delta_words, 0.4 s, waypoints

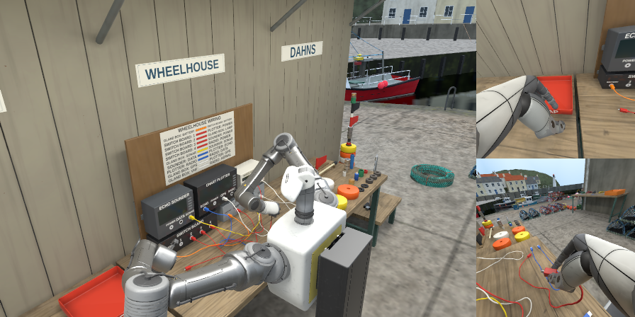R 147 934 1510, 2 76 64, 100 0 -2, 0, tips 17 39 134, 18 63 135, 7 49 68, -11 47 60. L -346 915 1038, 12 91 40, 96 0 -29, 16, tips 15 -28 134, 16 -74 135, 7 -47 80, -11 -44 71. Base. Camera 1168, -1 38 92, 100 3 0

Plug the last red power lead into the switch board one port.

R left 132 down 20 near 95 ccw 20 close 1t506537480i507464479m500500500r500500500 L left 1 tipaway 0 close 1t500500500i500500500m500500500r500500499 B500500500
